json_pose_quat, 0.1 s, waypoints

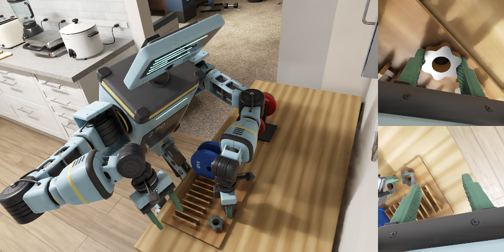R 463 -315 211, 35 7 -93, -12 -98 -12, 63. L 496 -92 26, -1 0 -100, 70 -72 -1, 49. Base. Camera 875 -553 884, -59 52 -62, 73 67 -13
{"right": {"position": [0.463, -0.315, 0.211], "rotation": [0.049, -0.980, 0.072, -0.177], "gripper": 0.063}, "left": {"position": [0.496, -0.092, 0.026], "rotation": [0.003, -0.926, -0.377, 0.002], "gripper": 0.049}, "base": [0.000, 0.000, 0.000]}

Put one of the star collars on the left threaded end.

{"right": {"position": [0.463, -0.314, 0.211]}, "left": {"position": [0.497, -0.092, 0.058], "rotation": [0.001, -0.926, -0.377, -0.002], "gripper": 0.039}, "base": [0.000, -0.001, 0.000]}
